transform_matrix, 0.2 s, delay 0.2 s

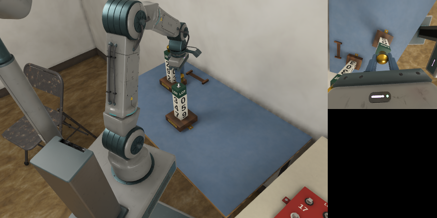R 489 -1 291, 0 0 -100, -100 -5 0, 31. Base. Camera -317 -431 985, 60 40 -69, 47 -88 -10
matrix: 0.054 -0.999 0.004 0.489 -0.999 -0.054 -0.002 -0.001 0.002 -0.004 -1.000 0.291; gripper: 0.031
base: 0.000 0.000 0.000

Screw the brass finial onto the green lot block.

matrix: 0.098 -0.995 0.010 0.492 -0.995 -0.098 0.005 0.011 -0.004 -0.010 -1.000 0.286; gripper: 0.000
